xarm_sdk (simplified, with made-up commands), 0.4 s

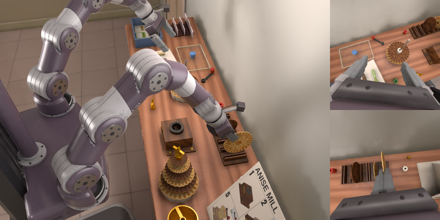R 585 -172 154, 51 -17 -84, -21 -97 7, 4. L 590 357 226, 46 -36 -81, -69 -72 -8, 94. Base. Camera 96 -701 1035, 27 63 -73, 90 -43 -3
right.set_servo_cartesian([584.9, -172.1, 153.9, 175.1, -32.2, -9.7])
right.set_gripper_position(35)
left.set_servo_cartesian([589.9, 356.9, 226.0, -174.2, -35.4, -47.4])
left.set_gripper_position(850)
base.move(0.0, 0.0, 0.0)

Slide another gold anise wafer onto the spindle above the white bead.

right.set_servo_cartesian([585.0, -169.2, 174.9, 159.2, -29.8, 8.9])
right.set_gripper_position(59)
left.set_servo_cartesian([590.2, 357.1, 225.8, -174.2, -35.3, -47.4])
